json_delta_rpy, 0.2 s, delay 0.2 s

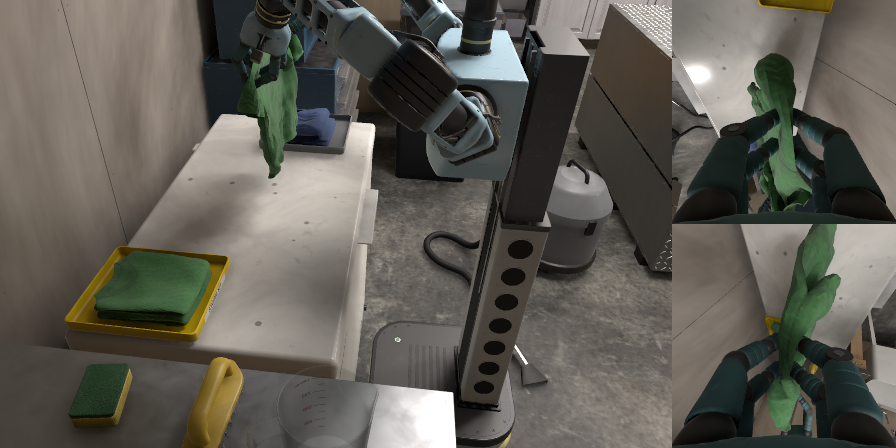R 471 -90 403, 36 47 -81, -93 9 -36, 0, tips 18 -5 132, 19 10 132, -19 9 132, -19 -7 132. L 471 165 392, 36 -32 -87, 93 7 36, 0, tips 19 9 132, 19 -6 132, -19 -12 131, -19 3 131. Base. Camera 193 1132 764, 10 -80 -59, -99 -13 1

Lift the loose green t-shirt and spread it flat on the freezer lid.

{"right": {"position": {"x": -3.1, "y": 4.9, "z": -14.7}, "rotation": {"roll": 4.2, "pitch": 1.1, "yaw": 1.3}}, "left": {"position": {"x": -3.4, "y": -2.2, "z": 9.7}, "rotation": {"roll": 4.1, "pitch": 0.6, "yaw": 0.7}}}
